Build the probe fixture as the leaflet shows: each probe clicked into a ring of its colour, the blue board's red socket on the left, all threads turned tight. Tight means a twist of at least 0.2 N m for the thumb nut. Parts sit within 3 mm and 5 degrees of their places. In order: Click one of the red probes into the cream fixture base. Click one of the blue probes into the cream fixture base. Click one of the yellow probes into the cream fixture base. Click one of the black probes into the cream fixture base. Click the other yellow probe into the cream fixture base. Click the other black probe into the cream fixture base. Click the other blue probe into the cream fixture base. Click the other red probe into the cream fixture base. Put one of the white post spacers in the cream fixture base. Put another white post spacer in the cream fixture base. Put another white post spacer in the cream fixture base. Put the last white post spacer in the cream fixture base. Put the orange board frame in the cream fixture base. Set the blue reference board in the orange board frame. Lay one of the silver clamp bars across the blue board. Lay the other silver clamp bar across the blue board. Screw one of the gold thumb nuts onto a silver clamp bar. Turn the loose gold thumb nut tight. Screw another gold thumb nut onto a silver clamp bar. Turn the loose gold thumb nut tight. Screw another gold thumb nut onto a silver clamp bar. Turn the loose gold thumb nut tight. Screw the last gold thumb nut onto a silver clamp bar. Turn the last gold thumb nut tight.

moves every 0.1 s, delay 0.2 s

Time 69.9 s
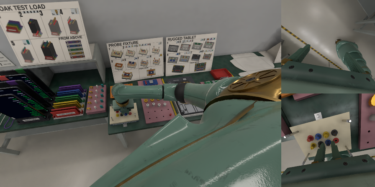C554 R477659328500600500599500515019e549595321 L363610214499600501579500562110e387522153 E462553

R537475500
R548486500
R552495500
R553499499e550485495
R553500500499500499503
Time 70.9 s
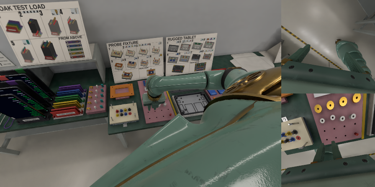C554 R523648328500600500599500515022e592574321 L363609214499600501579500562110e387522153 E462553

R551502500
R546511500
R538521500
R524527500
R510527500
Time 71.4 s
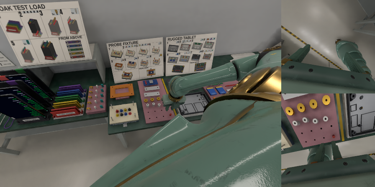C554 R547653328500600500599500515022e605555319 L363609214499600501579500562110e387522153 E462553

R502520499
R500511500
hold
hold
hold
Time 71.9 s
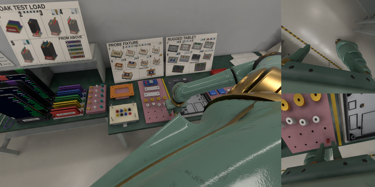C554 R550662328500600499599500515022e604560317 L363609214499600501579500562110e387522153 E462553

R500504500
R500508500
R500512500
R500514500
R500513499
R501508500
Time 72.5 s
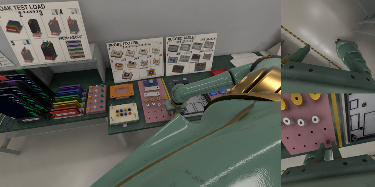C554 R550665328500600499599500515022e603564317 L363609214499600501579500562110e387522153 E462553

R500505500
R500503500
hold
hold
R500500500500500500478
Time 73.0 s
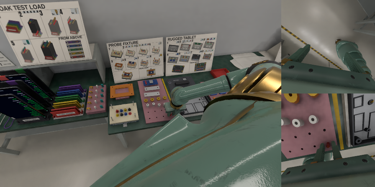C554 R550669328500600499599500515022e602566316 L363609214499600501579500562110e387522153 E462553

hold
hold
R500499500
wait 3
R500493500
R500485500
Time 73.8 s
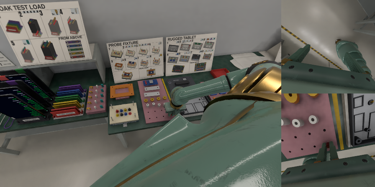C554 R549669328500600499599500515010e602566316 L363609214499600501579500562110e387522153 E462553

R500474500
R498466499
R488460500
R477460500
R464468500
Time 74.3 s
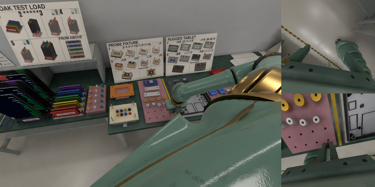C554 R549657328500600500599500515010e604556318 L363609214499600501579500562110e387522153 E462553

R455479500
R449489500
R448495500
R447498500
R448500500
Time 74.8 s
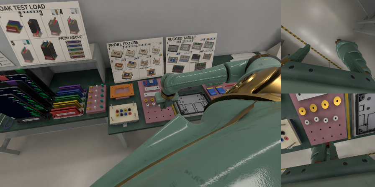C554 R528645328500600499599500515010e594571321 L363609214499600501579500562110e387522153 E462553

R447500501
R448500500
R448500500
R450502500
R457513501
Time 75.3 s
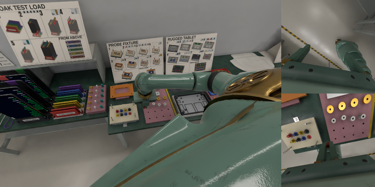C554 R501645329501600500599500515010e570587325 L363609214499600500579500562110e387522153 E462553

R468526500
R482532500
R494529500
R501520500
R502512500
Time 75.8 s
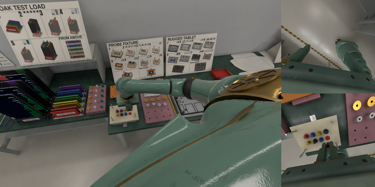C554 R484656329501600500599499515010e555594322 L363609214499600501579500562110e387522153 E462553

R501505500
hold
hold
R501500500
hold
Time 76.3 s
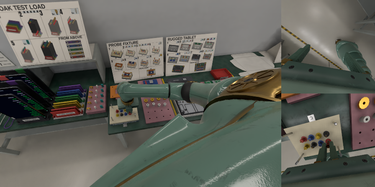C554 R484660329500600500599500515010e555595321 L363609214499600501579500562110e387522153 E462553

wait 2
R500501500
R500503500
R500505500
R501506500
R501505500
hold
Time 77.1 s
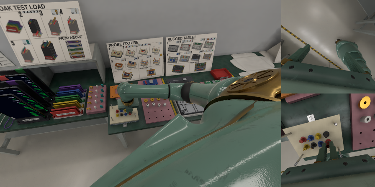C554 R484662329500600500599500515010e555596320 L363609214499600501579500562110e387522153 E462553

R500502500
hold
hold
R500504500
R500507500
R500508500
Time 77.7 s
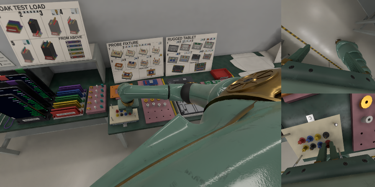C554 R484663329500600500599500515010e554596320 L363609214499600501579500562110e387522153 E462553

R500509500
R500509500
hold
hold
R500502500
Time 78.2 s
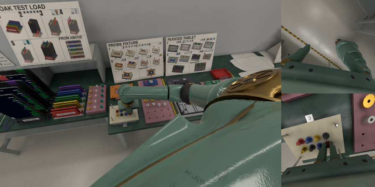C554 R484665330500600500599500515010e554597320 L363609214499600501579500562110e387522154 E462553

R500500500500500500510
R500500500500500500509
hold
hold
R500498500
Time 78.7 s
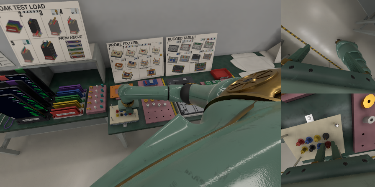C554 R484665329500600500599500515019e554597319 L363609214499600501579500562110e387522153 E462553

R500492500
R501484500
R504473502
R509467504500500500503
R523469512
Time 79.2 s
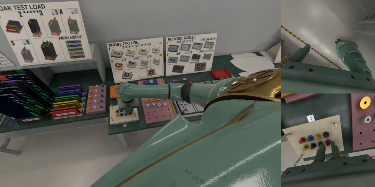C554 R484659330500600500599500515019e556595321 L363609214499600501579500562110e387522153 E462553

R537477520500500499505
R546487525
R548496527499500500503
R544510524
R538520521
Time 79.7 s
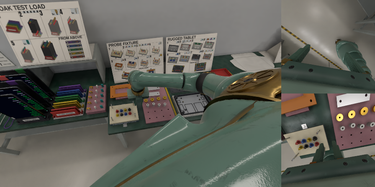C554 R502649339500600500599500515029e573585325 L363609214499600501579500562110e387522153 E462553

R524527513
R510528505
R502522501
R500512500
R501505500
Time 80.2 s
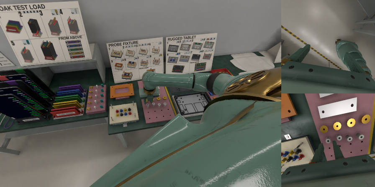C554 R513661345500600499599500515029e578585322 L363609214499600501579500562110e387522153 E462553

hold
hold
hold
R499503500
R499507500
R500511499
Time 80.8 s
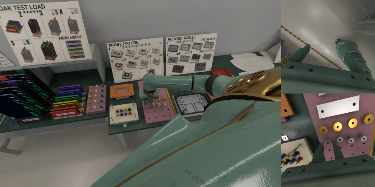C554 R513663345500600500599500515029e578586322 L363609214499600501579500562110e387522153 E462553

R500512500
R500510500
R501506500
R500504499
R500503500
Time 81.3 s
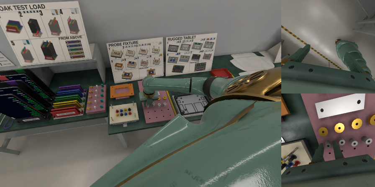C554 R513668345500600499599500515029e576588320 L363609214499600501579500562110e387522153 E462553

hold
hold
hold
R500499499500500500471
hold
R500500500
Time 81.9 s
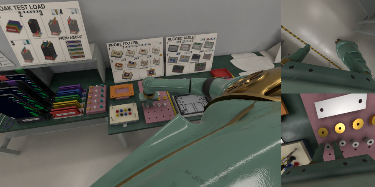C554 R513669345500600500599500515028e576589320 L363609214499600501579500562110e387522153 E462553

hold
hold
hold
R500492500
R500483500
R499472500
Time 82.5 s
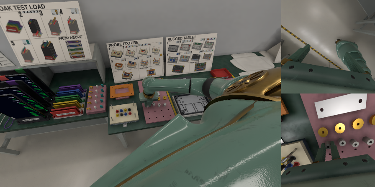C554 R513668345500600500599500515016e576588320 L363609214499600501579500562110e387522153 E462553

R496464499
R484460498
R471462497
R457472495e466507509
R450483494
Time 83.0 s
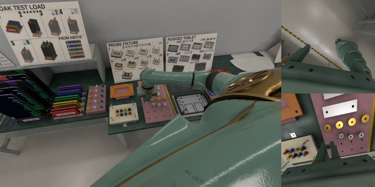C554 R506650345500600500599500515016e575583325 L363609214499600501579500562110e387522153 E462553

R446492494
R445496494
R445499494
R445500494
R446499494
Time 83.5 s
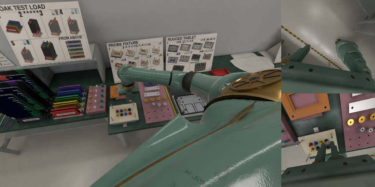C554 R479646342501600499599499515016e549588327 L363610214499600500579500562110e387522153 E462553

R448500494
R457503495
R470508496
R485509499
R495508500501500501500
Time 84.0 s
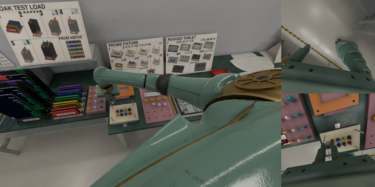C554 R456647339501600500599499515016e526588324 L363610214499600500579500562110e387522153 E462553

R500505500
R501502500
hold
hold
R501500500
R501501500
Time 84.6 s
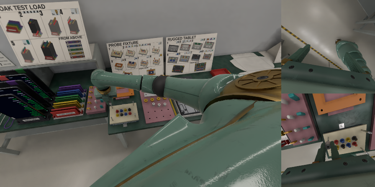C554 R454650339500600501599500515016e524588323 L363610214499600501579500562110e387522153 E462553

R501502500
R500504500
R500505500
R500506500
R501506500
R501506500
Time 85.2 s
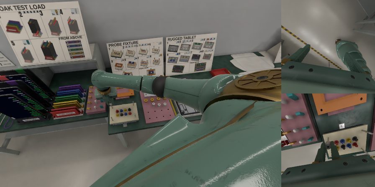C554 R454651340500600500599500515016e524589322 L363610214499600501579500562110e387522153 E462553

R500505499
R500505500
R500505500
R500506500
R500506500
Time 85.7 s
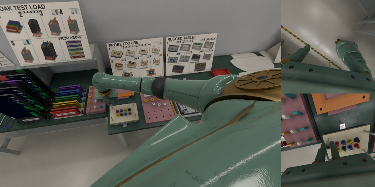C554 R454655340500600500599500515016e523590321 L363610214499600501579500562110e387522153 E462553

R501505500
R501505499
R500505500
R500506500
R500506500
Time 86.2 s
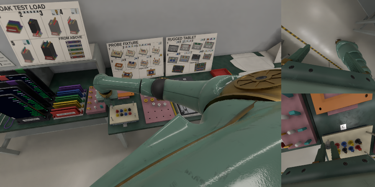C554 R454658339500600500599500515016e523590320 L363610214499600501579500562110e387522153 E462553

R501506500
R500505500
R500505500
R500506500
R501506499
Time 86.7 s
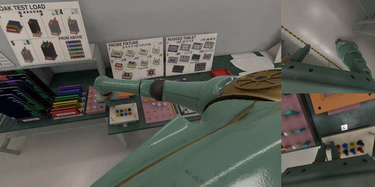C554 R454661340500600500599500515016e522591319 L363610214499600501579500562110e387522153 E462553

R501505499
R500505500
R500505500
R500503500
hold
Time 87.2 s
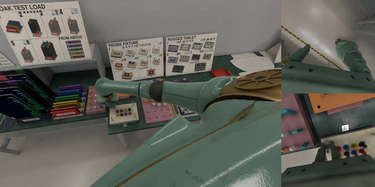C554 R454664340500600500599500515016e521591318 L363610214499600501579500562110e387522153 E462553

R500500500
hold
hold
hold
hold
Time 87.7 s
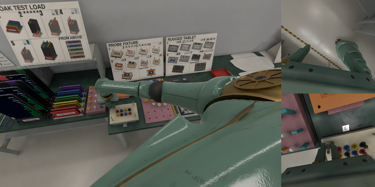C554 R454664340500600500599500515016e521591318 L363610214499600501579500562110e387522153 E462553

hold
R500500500500500500510
R500498500500500500509
R500492500
R501483500
R501472499500498500500
R505465500500497500500
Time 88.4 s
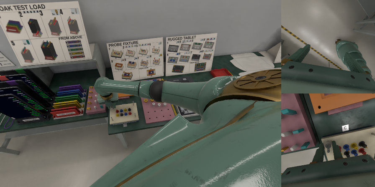C554 R454661340500600501599500515025e522591319 L363610214499600501579500562110e387522153 E462553

R523470503500495500500
R542481506499494500500
R555493507499493499500
R558498507499493499503
R559500506500493499500
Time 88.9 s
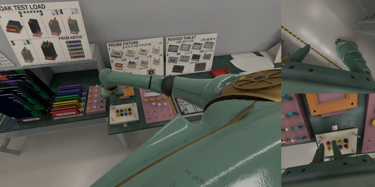C554 R468649341500600501597500524025e539590325 L363610214499600501579500562110e387522153 E462553

R558500506500493500500
R558500507499493500500
R559500508499494499500
R559500507499494499500
R557502506500493499500
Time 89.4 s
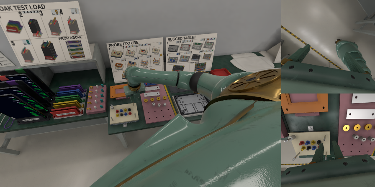C554 R499649345500600500593500536028e568585326 L363610214499600501579500562110e387522153 E462553

R553510506500493500500
R545519505500493500500
R529527504500494499500
R512528502500496499500
R502522500
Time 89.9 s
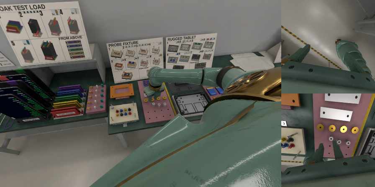C554 R522656347500600500588500547028e586578323 L363609214499600501579500562110e387522153 E462553

R501513499500499500500
R500505499
R500501500
hold
hold
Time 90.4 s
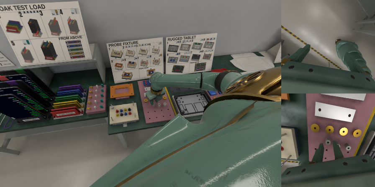C554 R523662347500600500587500549028e585581321 L363610214499600501579500562110e387522153 E462553

R500503500
R500507500
R500511500
R500512500
R500511500
R500507500
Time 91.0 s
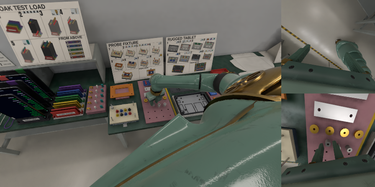C554 R523666347500600500587500549028e584583320 L363610214499600501579500562110e387522153 E462553

R500504500
R500503500
hold
hold
R500499500500500500472
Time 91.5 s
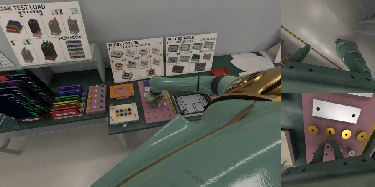C554 R523669347500600500587500549028e583584320 L363610214499600501579500562110e387522153 E462553

hold
hold
hold
hold
hold
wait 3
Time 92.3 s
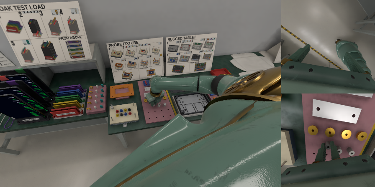C554 R523669348500600500587500549016e583584320 L363610214499600501579500562110e387522153 E462553

hold
R500493499
R500484499
R500472500
R497464500
R486459499
R474461498
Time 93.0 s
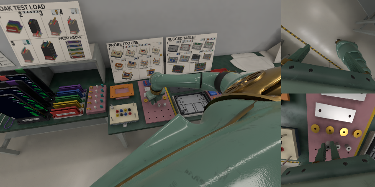C554 R522658347500600500587500549016e586579322 L363610214499600501579500562110e387522153 E462553

R461471497
R451484496
R447493496
R449498496
R459503496
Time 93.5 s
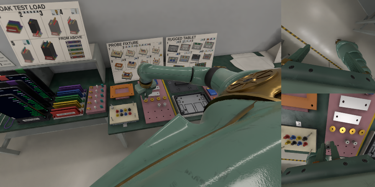C554 R502646346501600500587500549016e571583328 L363610214499600500579500562110e387522153 E462553

R470507497
R484509498
R494507500
R500504500
hold
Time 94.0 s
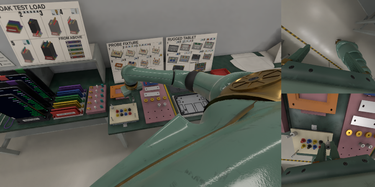C554 R489649345501600500587499549016e558587328 L363610214499600501579500562110e387522153 E462553

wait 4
R501500500
hold
R501500500
hold
hold
hold
R500500500
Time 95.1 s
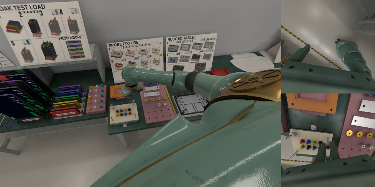C554 R489650345500600500587500549016e558587328 L363610214499600501579500562110e387522153 E462553

R500501500
R500503500
R500505500
R501506499
R501506499
R501506500
R500506500
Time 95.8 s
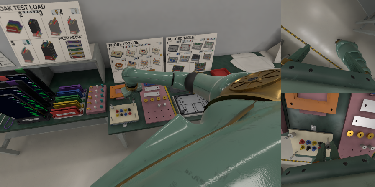C554 R489652345500600500587500549016e558588327 L363610214499600501579500562110e387522153 E462553

R500506500
R500505500
R501505500
R501506500
R501506500
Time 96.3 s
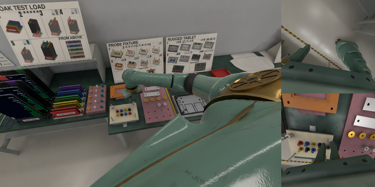C554 R489655345500600500587500549016e558589326 L363610214499600501579500562110e387522153 E462553

R500506500
R500506500
R501506500
R501505500
R501505500
